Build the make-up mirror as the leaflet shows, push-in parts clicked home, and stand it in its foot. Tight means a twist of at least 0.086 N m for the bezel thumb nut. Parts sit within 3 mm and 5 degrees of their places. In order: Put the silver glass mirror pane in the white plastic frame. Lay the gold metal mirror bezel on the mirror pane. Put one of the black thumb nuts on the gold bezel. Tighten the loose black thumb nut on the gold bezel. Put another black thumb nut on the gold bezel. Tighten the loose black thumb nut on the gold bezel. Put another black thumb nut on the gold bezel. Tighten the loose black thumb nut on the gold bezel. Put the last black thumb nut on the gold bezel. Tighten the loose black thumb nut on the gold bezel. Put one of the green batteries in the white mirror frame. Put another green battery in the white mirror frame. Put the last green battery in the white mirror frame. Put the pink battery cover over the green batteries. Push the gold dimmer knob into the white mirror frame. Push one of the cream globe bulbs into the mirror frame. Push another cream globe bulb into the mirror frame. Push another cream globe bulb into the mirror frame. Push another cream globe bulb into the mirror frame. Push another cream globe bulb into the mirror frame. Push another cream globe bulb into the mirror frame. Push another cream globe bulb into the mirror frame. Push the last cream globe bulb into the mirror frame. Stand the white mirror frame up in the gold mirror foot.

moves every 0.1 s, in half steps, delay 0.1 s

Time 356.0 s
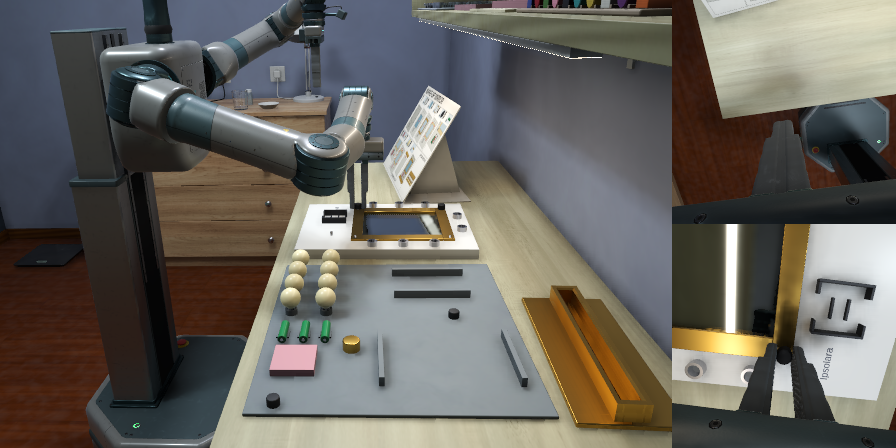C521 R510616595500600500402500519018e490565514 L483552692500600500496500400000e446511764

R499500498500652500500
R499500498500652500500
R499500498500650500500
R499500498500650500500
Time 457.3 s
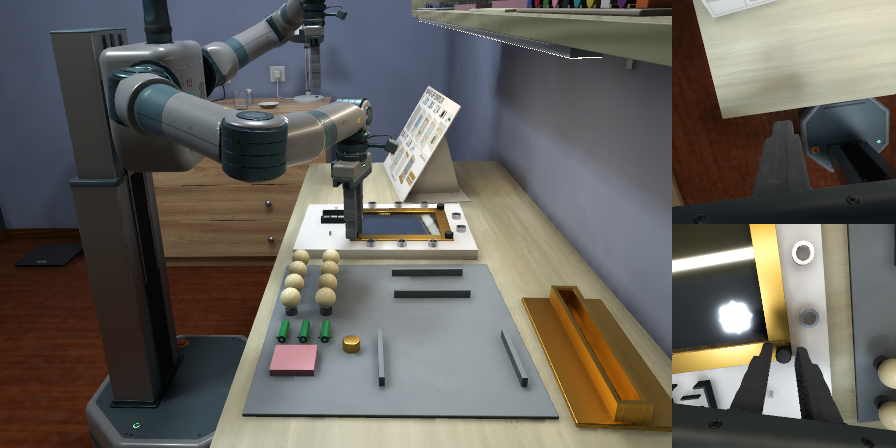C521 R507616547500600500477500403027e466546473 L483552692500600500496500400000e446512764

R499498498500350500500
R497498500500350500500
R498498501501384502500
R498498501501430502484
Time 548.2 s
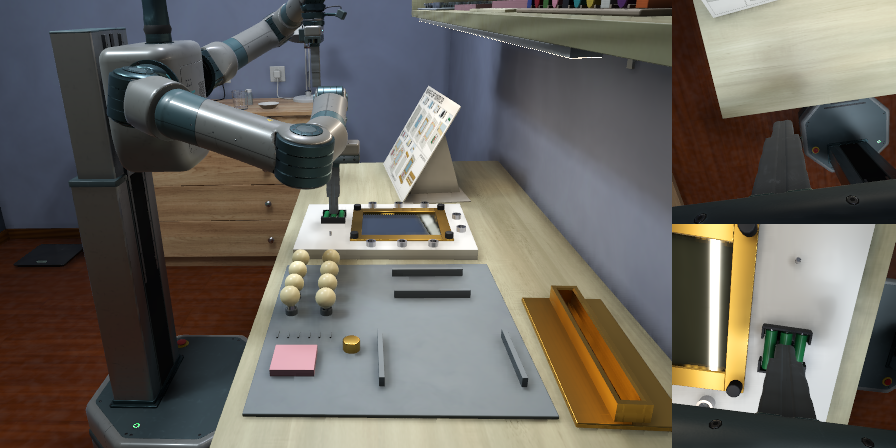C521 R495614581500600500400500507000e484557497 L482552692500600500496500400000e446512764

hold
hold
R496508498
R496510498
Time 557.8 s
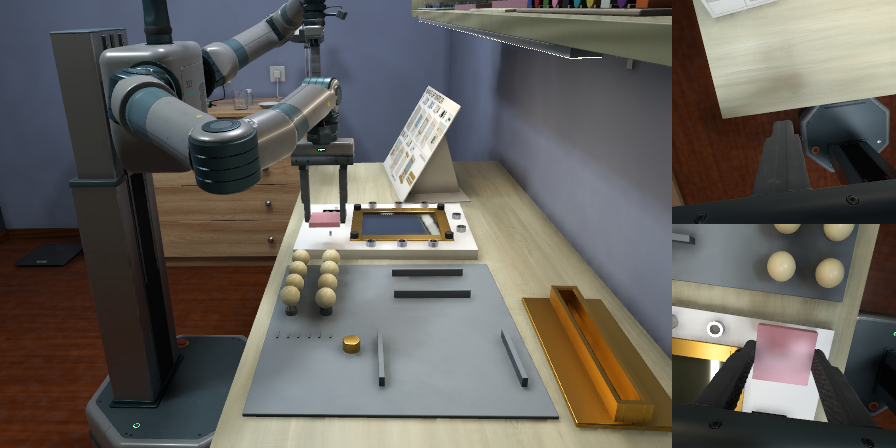C521 R492604544500600499400500506065e459548467 L483552692500600500496500400000e446512764

R511498640
R511502640
R510510633502502499500
R508528600
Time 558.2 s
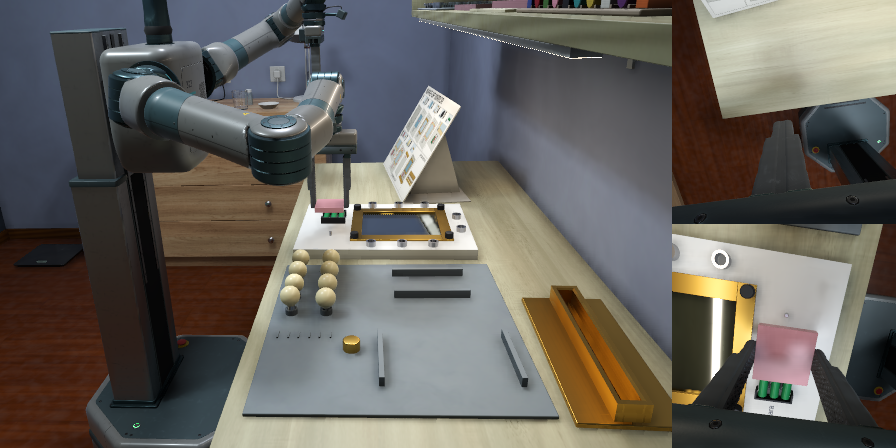C521 R494604567500600499400500506065e477551485 L483552692500600500496500400000e446512764

R504544565
R499538528
R499522508
R498506501
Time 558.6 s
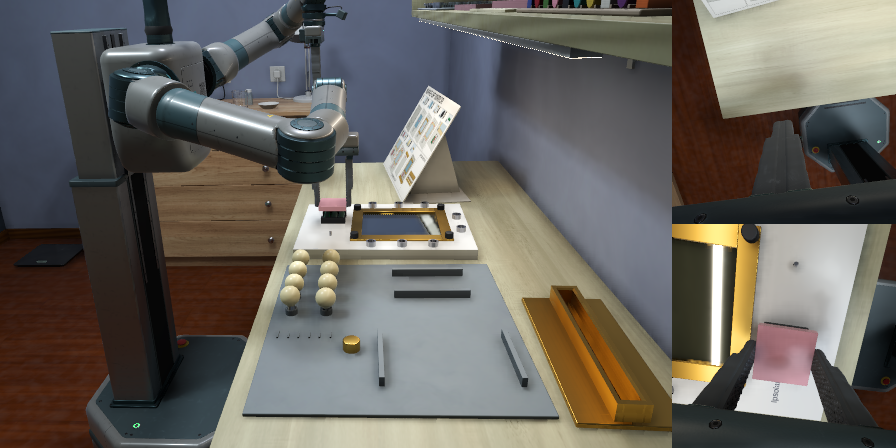C521 R495610581500600499400500507065e485555498 L483552693500600500496500400000e446512764

hold
hold
hold
hold
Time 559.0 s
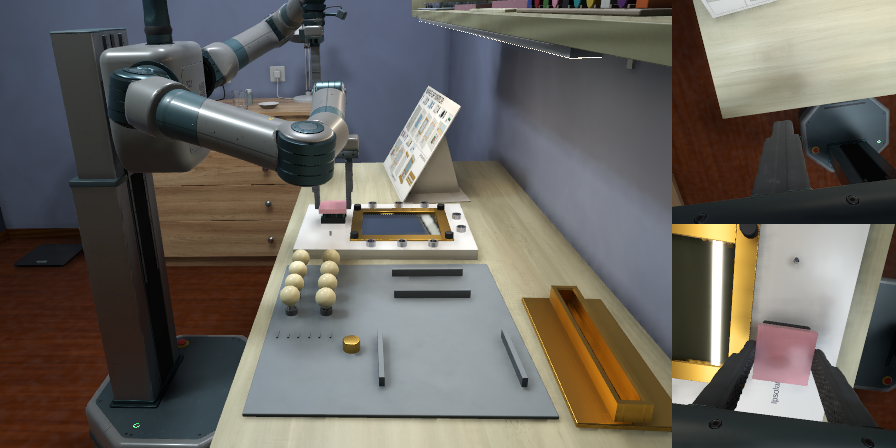C521 R495611581500600500400500507065e485556498 L483552692500600500496500400000e446512764

hold
R498500494
hold
hold
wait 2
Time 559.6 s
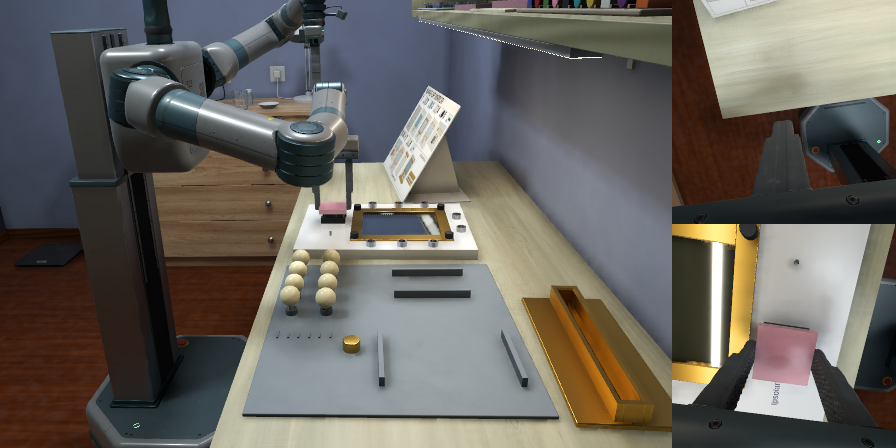C521 R495611580500600500400500507065e484556497 L483552692500600500496500400000e446512764

R499504498
R499512498
R499516498
R499516498
R499514498
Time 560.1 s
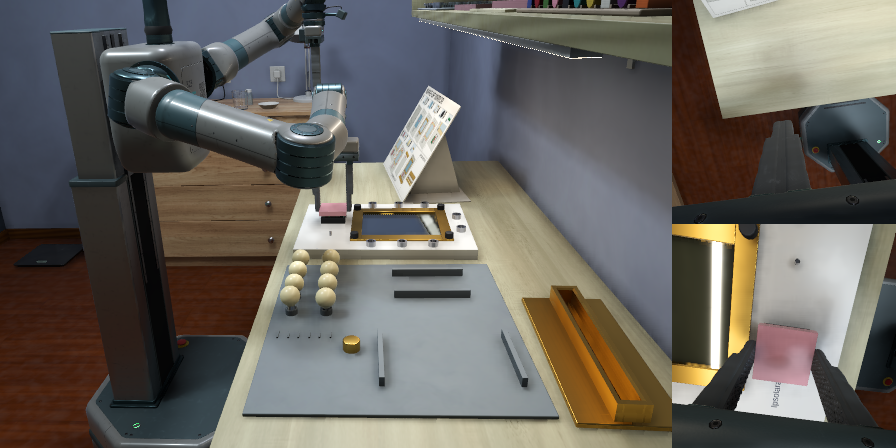C521 R495613580500600500400500507065e484557497 L483552692500600500496500400000e446512764

R499514498
hold
hold
hold
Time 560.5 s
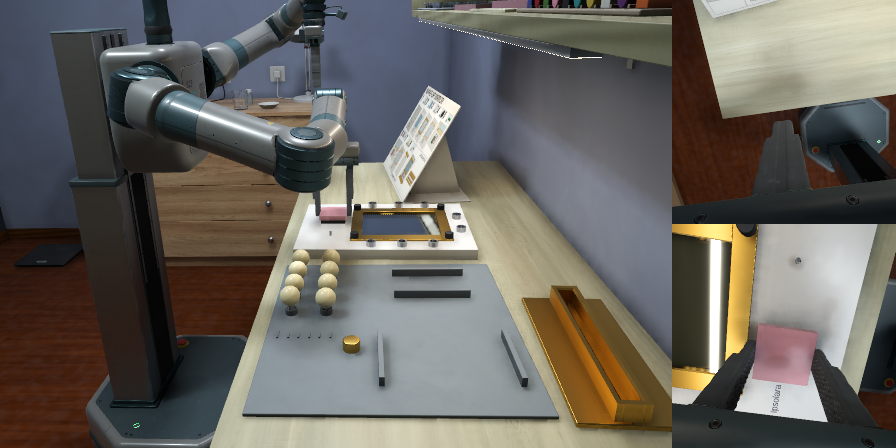C521 R495615580500600500400500507065e484558497 L483552692500600500496500400000e446512764

hold
R497502500
R497508500
R497514500
R497520500
R499524498
R498528497
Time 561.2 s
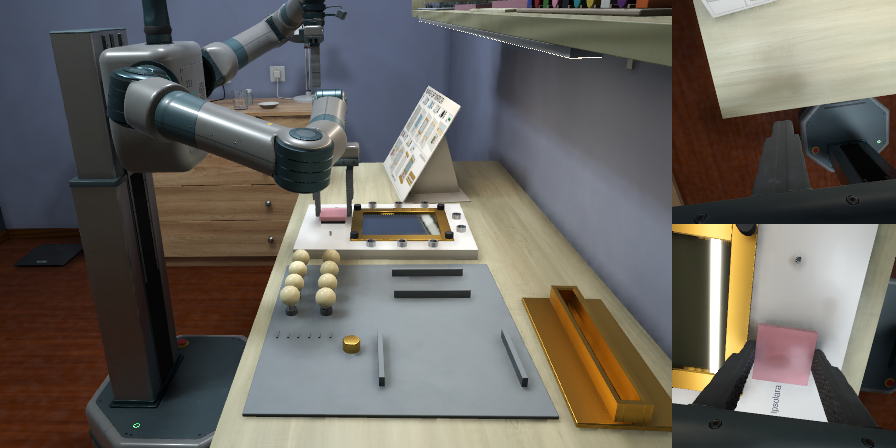C521 R495616581501600500400501507065e484559497 L482552692500600500496500400000e446512764

R498528497
R498528497500500500500
hold
hold
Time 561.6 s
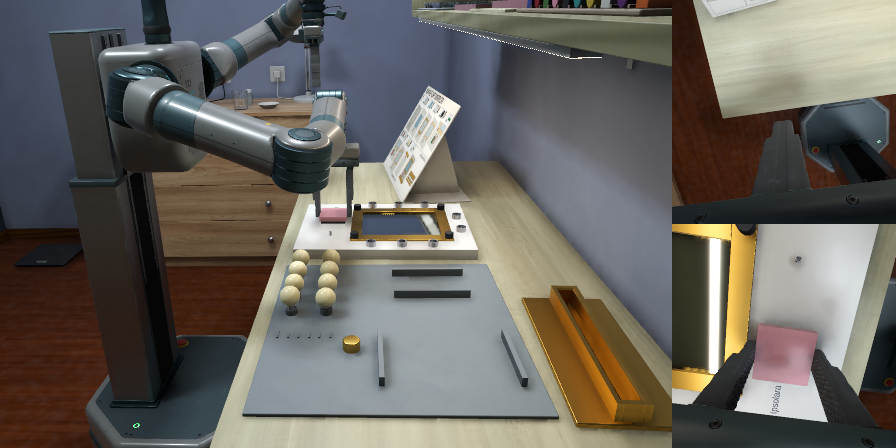C521 R495616581500600500400500507065e483559497 L482552692500600500496500400000e446512764

R499502498
hold
hold
R498502497500500500517
hold
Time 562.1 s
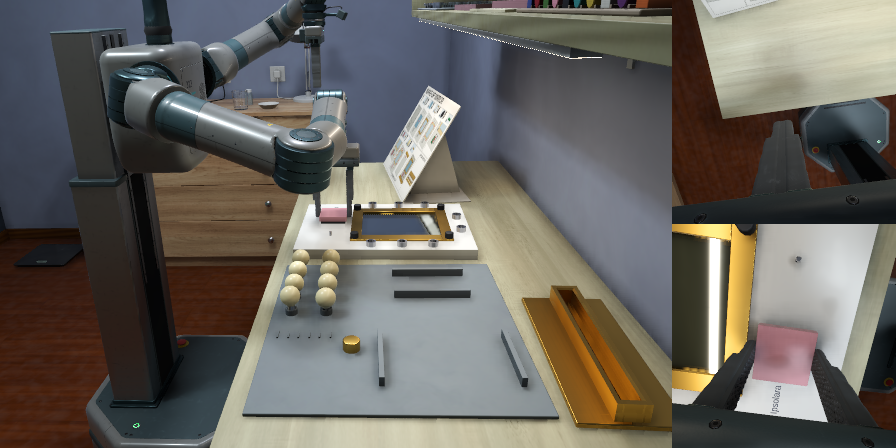C521 R495616581500600500400500507065e484559497 L483552692500600500496500400000e446512764

hold
R497500500
hold
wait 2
R498470497
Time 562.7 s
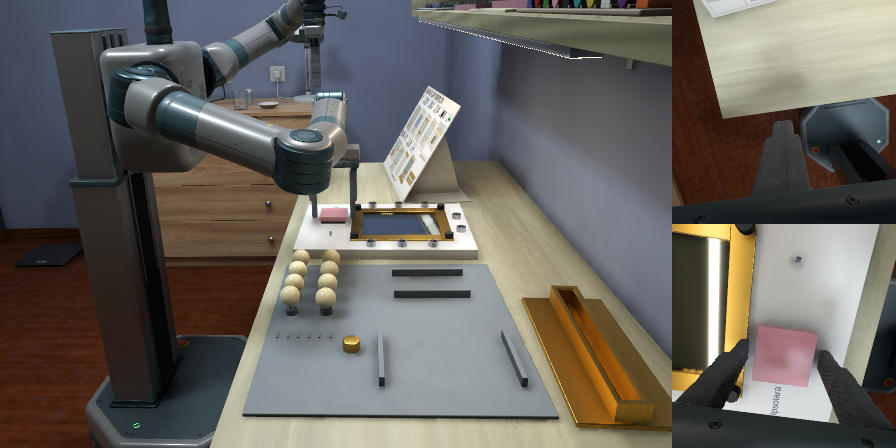C521 R495617580500600500400500507082e483559497 L483552692500600500496500400000e446512764

R499442488500498500460
R500426457500496500460
R502436420500496500467
R504458386500494500500
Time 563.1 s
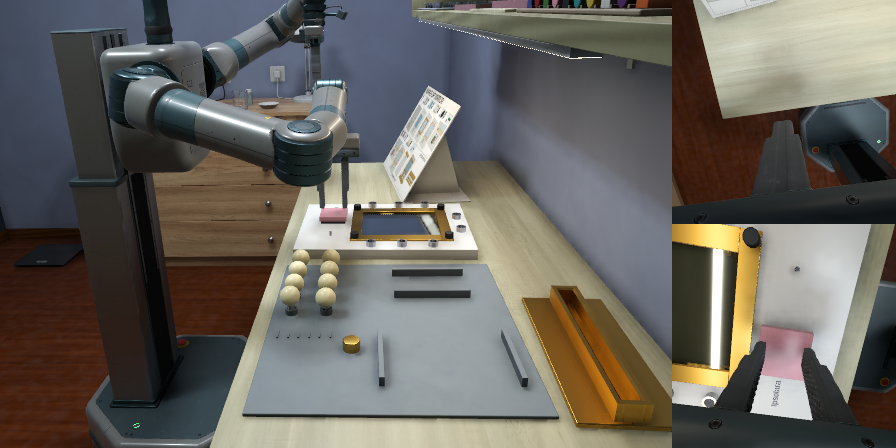C521 R495608577500600500400500505042e484555495 L483552693500600500496500400000e446512764

R505478368500494500500
R506492360500492500500
R506498360500492500500
R506500360500492500500
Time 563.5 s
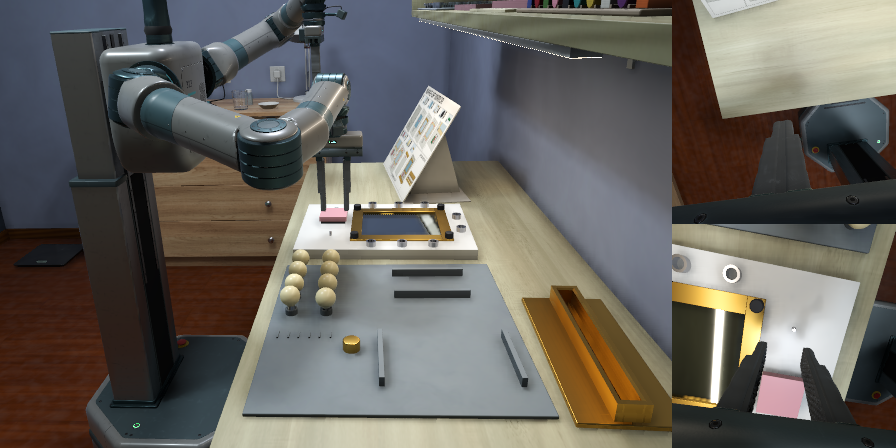C521 R497605556500600501400500502041e472551479 L483552692500600500496500400000e446512764

R506500360500492500500
R505500358499492498500
R505500358499492498500
R505498358497494500500e405480441
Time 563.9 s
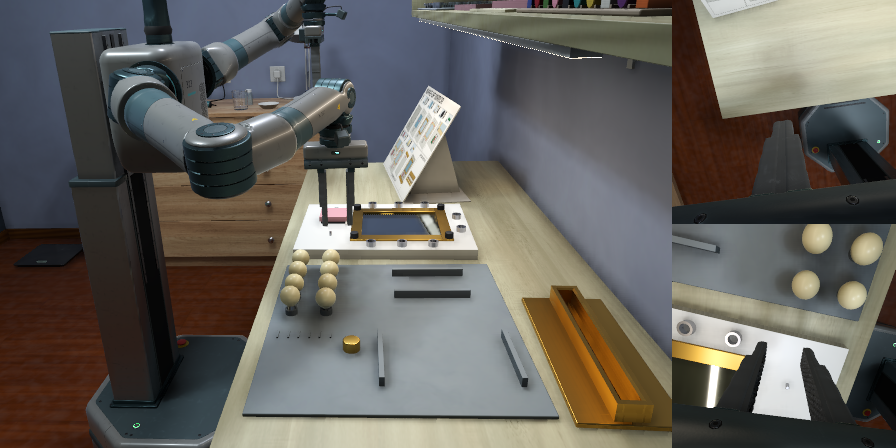C521 R498605533500600501400500497041e454549464 L483552692500600500496500400000e446512764

R506498360498494501500e407480447
R506498360500492500500e411480455
R506498360500492500500e415484461
R506498360499492498500e423488468
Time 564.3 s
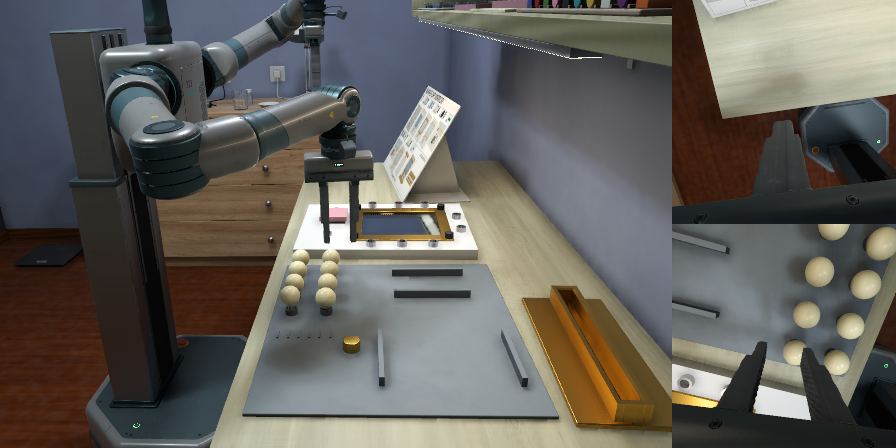C521 R500605510499600501400499493041e438546454 L483552692500600500496500400000e446512764

R506498360499492498500e433488475
R506498360499492498500e439488479
R506500360497492500500e450486483
R506500360497492500500
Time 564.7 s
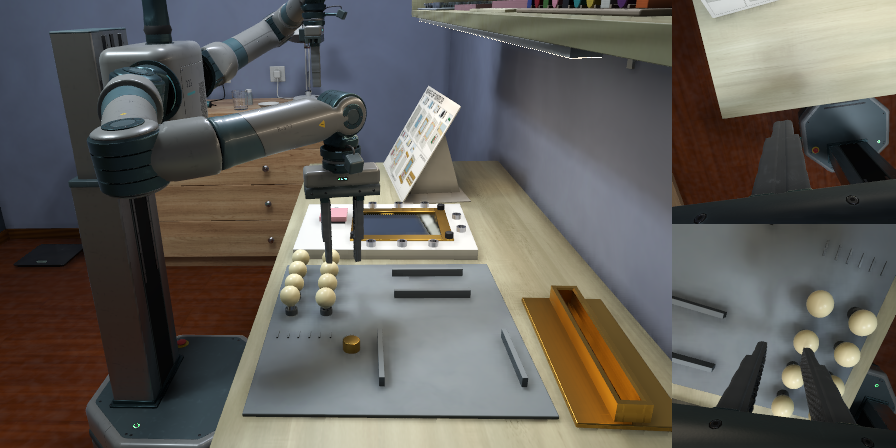C521 R501605487500600501401500488041e426544449 L483552692500600500496500400000e446512764

R506498360
R508496361499494498500
R506500362499492498500
R505514368499492498500
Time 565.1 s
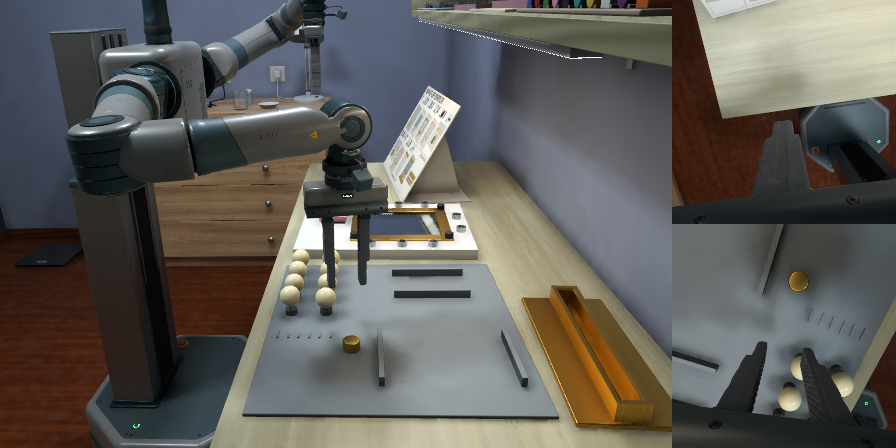C521 R503605464499600501401500484041e420542447 L483552692500600500496500400000e446512764

R505530381499492498500
R503548415
R501558452
R501546482
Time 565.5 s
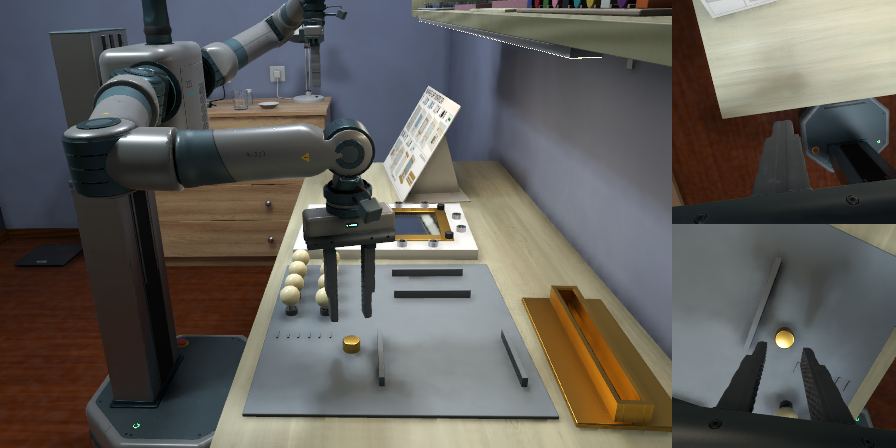C521 R504610446500600501402500480041e418543447 L483552692500600500496500400000e446512764

hold
hold
R498500501
hold
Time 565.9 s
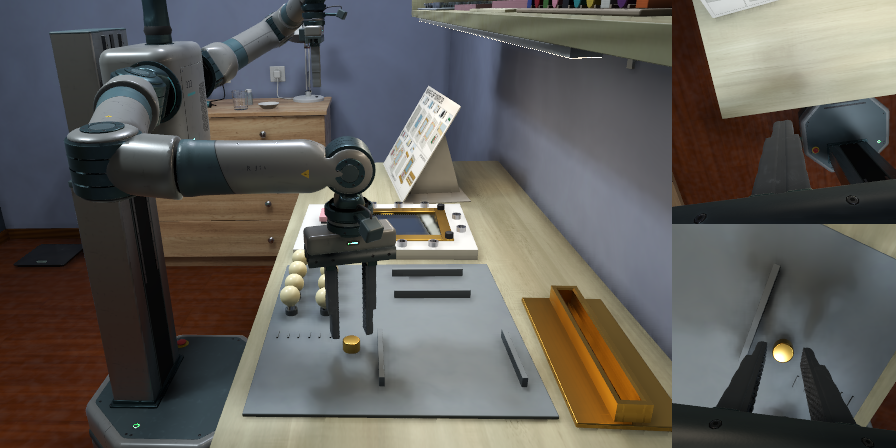C521 R504615444500600501402500480041e418544447 L483552692500600500496500400000e446512764

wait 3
R498496504
R499496506
hold
hold
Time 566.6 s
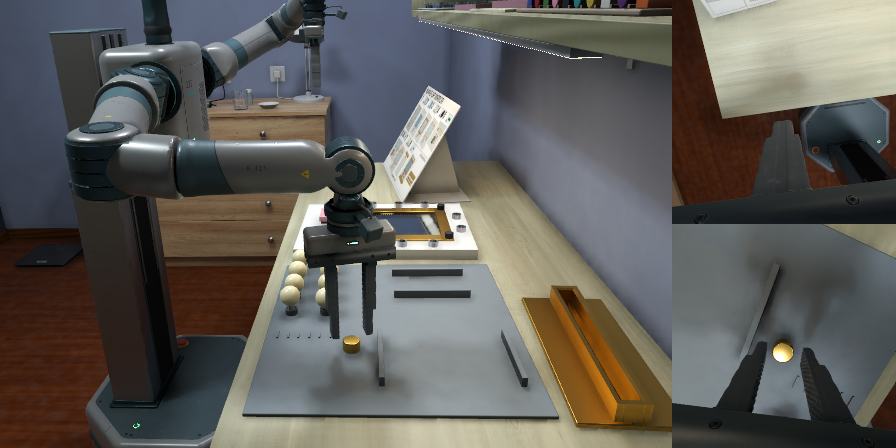C521 R504615444500600501402500480041e418544447 L483552692500600500496500400000e446512764

hold
R498510504
R498524507
R496536505
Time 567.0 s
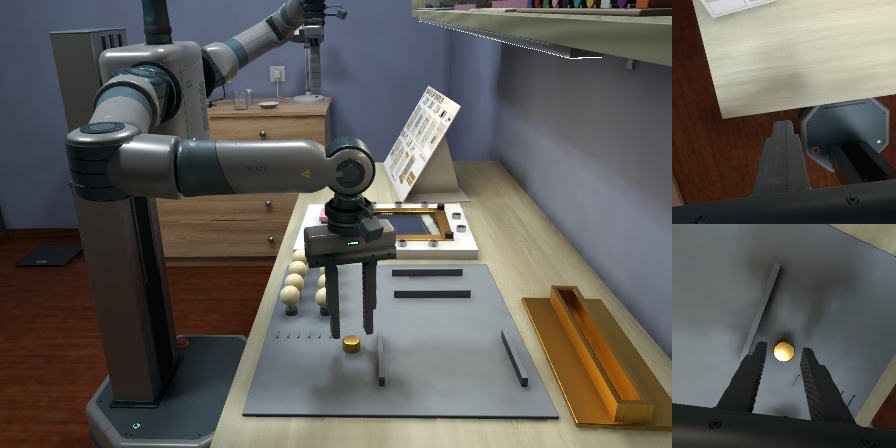C521 R504616445500600501402500480041e418544447 L483552692500600500496500400000e446512764

R496536505
R497524502
hold
hold
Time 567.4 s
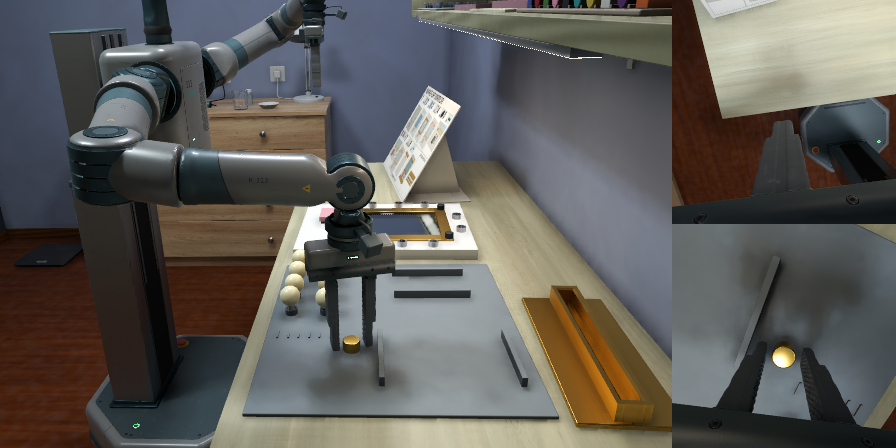C521 R504621445500600501402500480041e419546447 L483552692500600500496500400000e446512764

hold
R498498501500500500460
hold
hold
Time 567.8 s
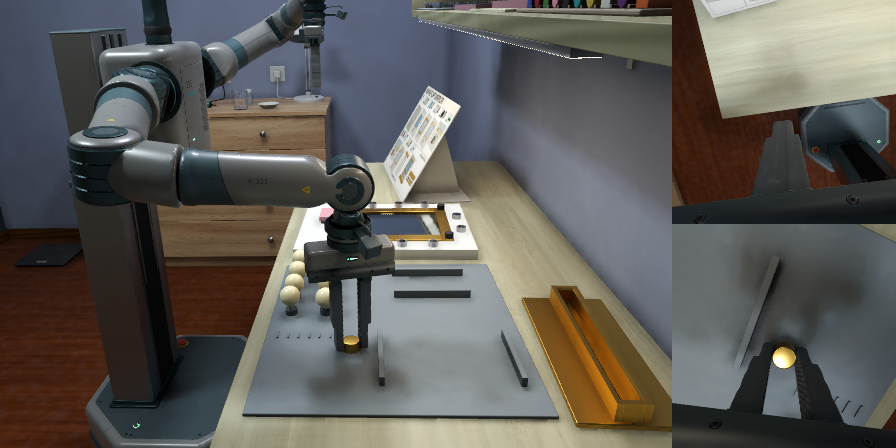C521 R503622445500600501402500480027e418546447 L483552692500600500496500400000e446512764

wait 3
R498468501
R499438506
R497408520
R495400544498496501500
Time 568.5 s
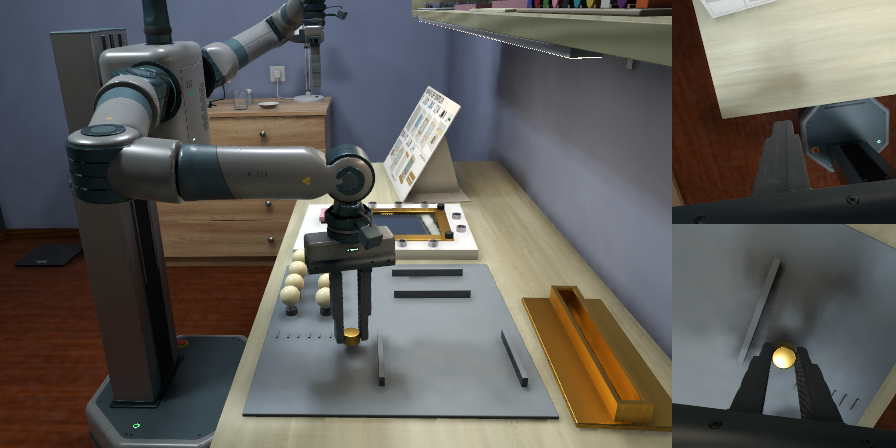C521 R504616445500600501402500480027e418545447 L483552692500600500496500400000e446512764

R491422577498490501500e502478499
R488454610498484501500
R485480629500482500500
R486494636500480500500
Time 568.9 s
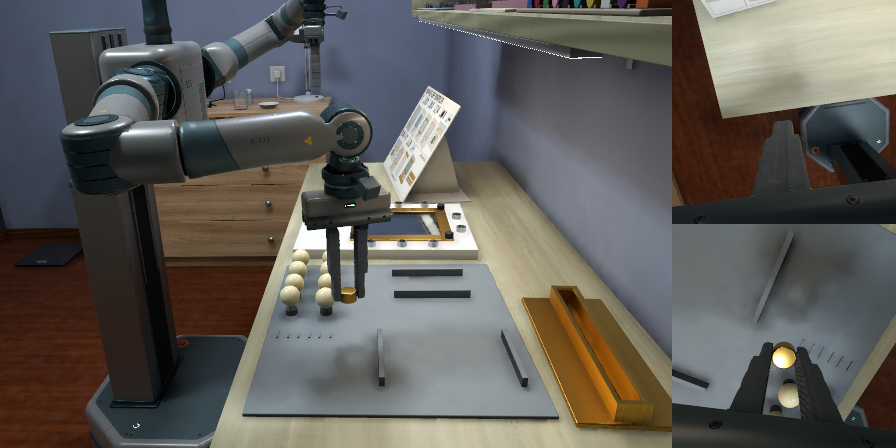C521 R503605458500600499403500475027e418542447 L483552692500600500496500400000e446512764

R485498639503480500500
R486500641503480500500
R486498641503480500500
R486498641501480502500
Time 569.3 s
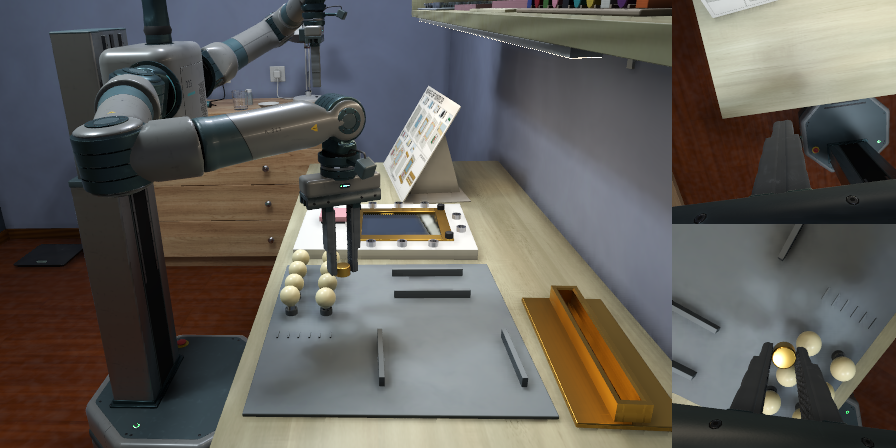C521 R500605481500600499407500464027e421542448 L483552692500600500496500400000e446512764

R484498640501482502500
R484500640501482502500e568510524
R485500639503482500500
R485498639502480499500
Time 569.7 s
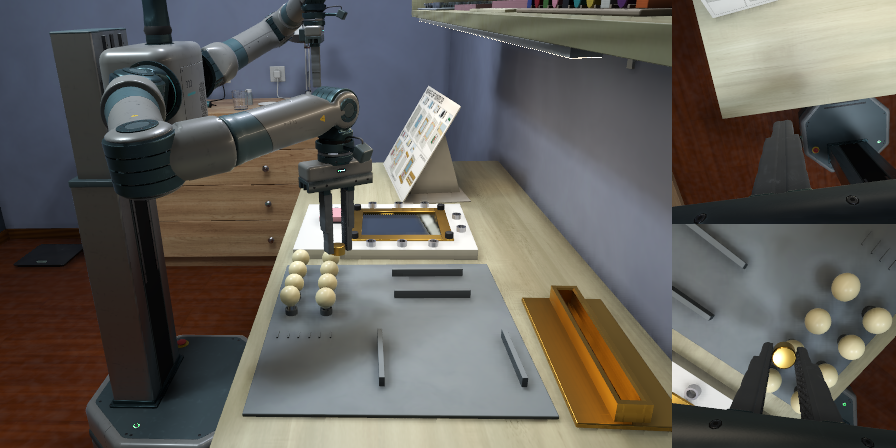C521 R498605504500600499411500454027e430545451 L483552692500600500496500400000e446512764

R486498641500480500500
R485498639500480500500
R485500639501482502500
R485500639501480502500
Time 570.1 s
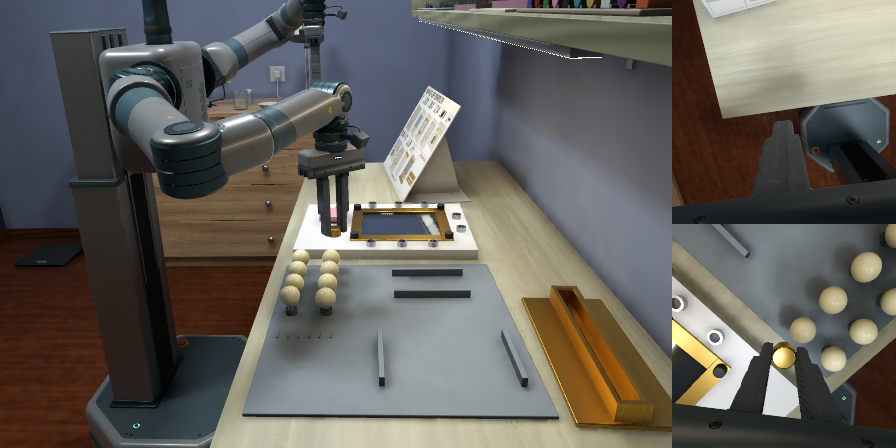C521 R496605527500600499417500445027e445547457 L483552692500600500496500400000e446512764

R484504638501480502500
R486510631500480500500e599516578
R489526601502486499500
R492540566
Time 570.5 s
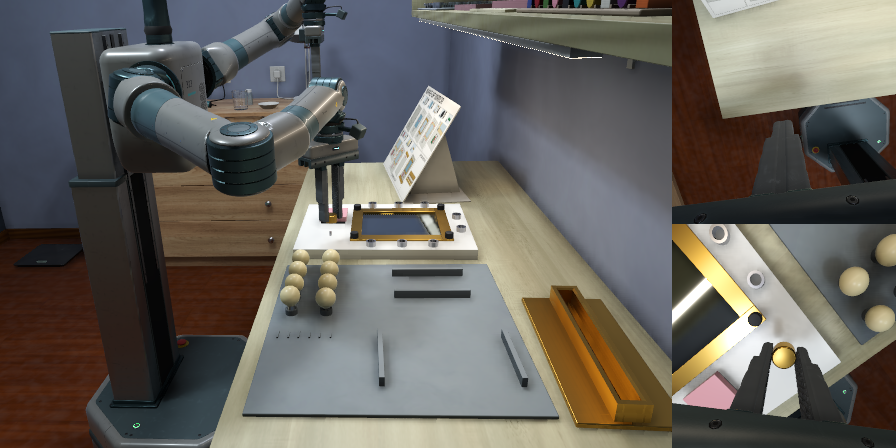C521 R494606549500600499423499436027e462550469 L483552692500600500496500400000e446512764

R496536531
hold
R498506501
hold
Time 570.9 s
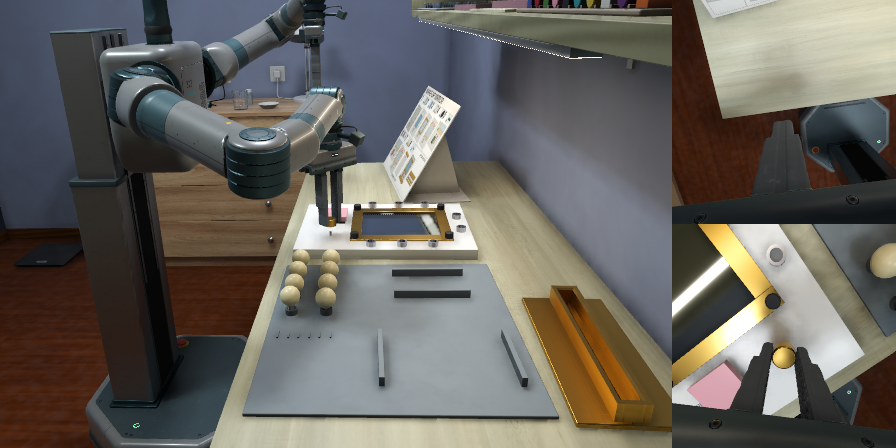C521 R494611555500600500425500434027e467553475 L483552692500600500496500400000e446512764

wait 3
R498498497
R498500497
R498500497
hold
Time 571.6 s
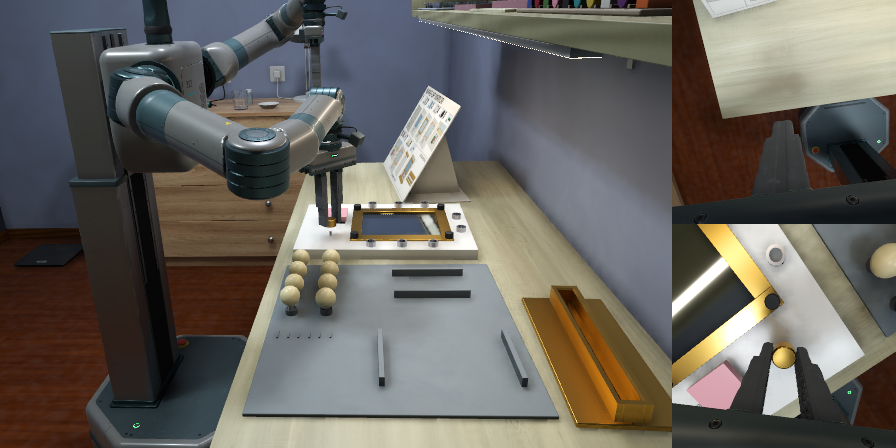C521 R493611555500600500425500434027e467554475 L483552692500600500496500400000e446512764

R499498498
R499498498
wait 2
R499506498
R499512498
R497518500
R497518500
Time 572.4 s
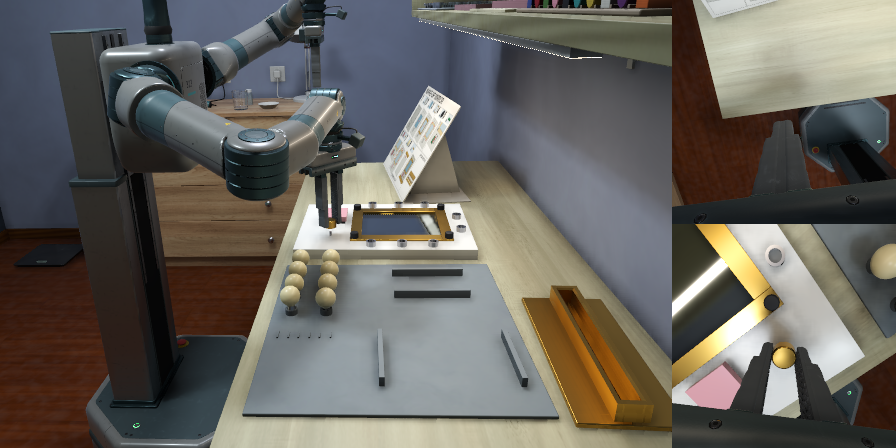C521 R494612554500600500425500434027e466554474 L483552692500600500496500400000e446512764

R497518500
R497516500
R499510498
R499506498500500500500
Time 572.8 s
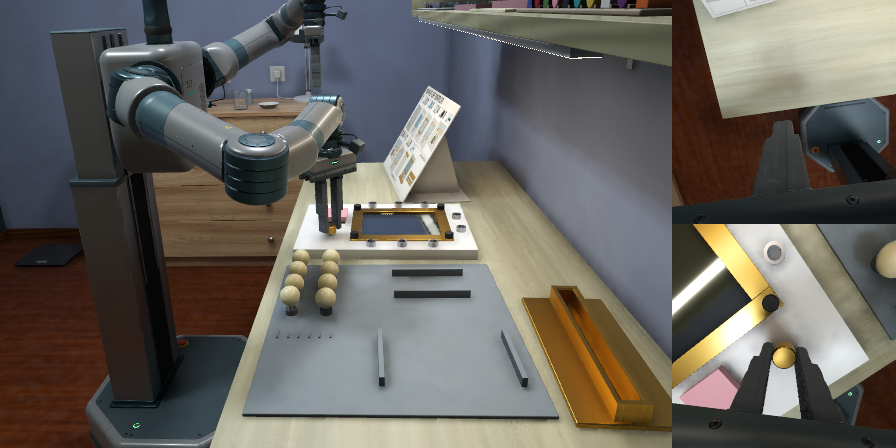C521 R493615554500600500425500434027e466556474 L483552692500600500496500400000e446512764

hold
hold
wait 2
R498504501
R498508501
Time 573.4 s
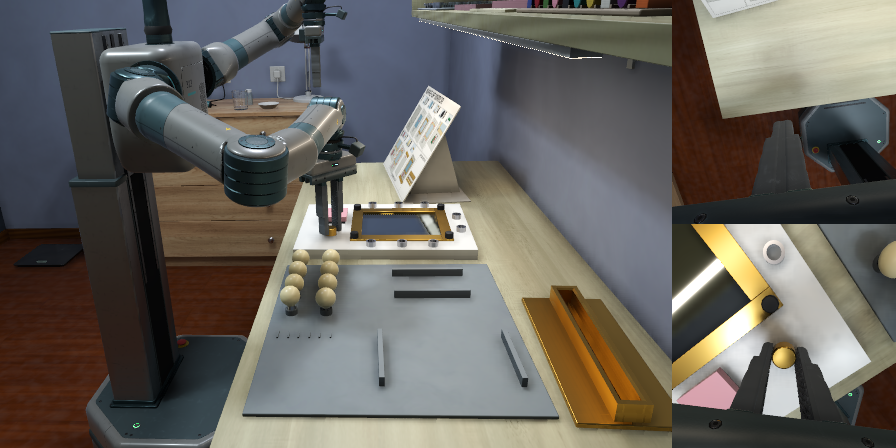C521 R493616554500600500425500434027e466556474 L483552692500600500496500400000e446512764

R497514500
R499518498
R499522498
R499526498
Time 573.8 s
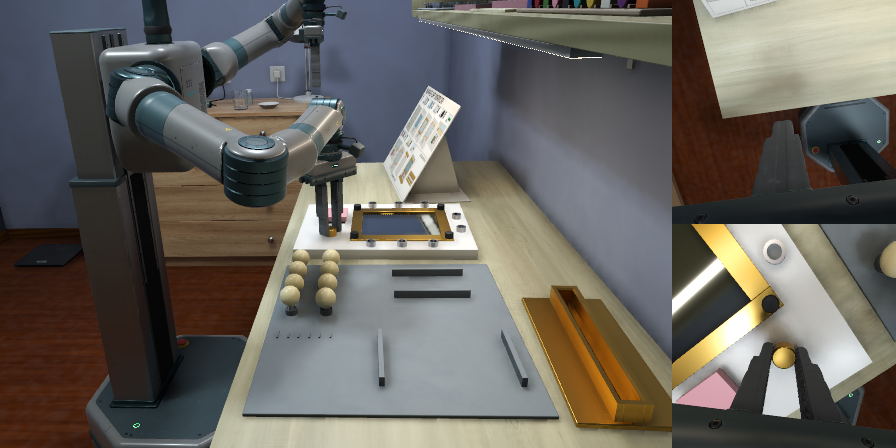C521 R494617554500600500425500434027e466557474 L482552692500600500496500400000e446512764

hold
hold
hold
R499528498
R499532498
